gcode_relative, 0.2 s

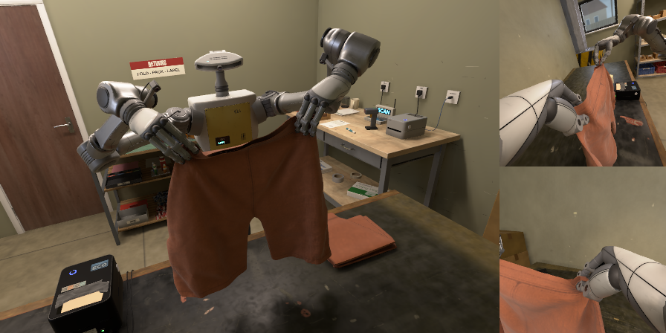R 737 -276 543, 24 59 -77, 96 -3 28, 0, tips 19 52 132, 27 62 137, 5 58 135, -12 52 132. L 741 30 543, -23 -28 -93, -51 85 -13, 0, tips 19 -52 131, 27 -64 137, 6 -58 135, -11 -53 131. Base. Camera 1349 -341 768, -86 30 -42, 36 93 -8

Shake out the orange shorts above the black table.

G4 P0
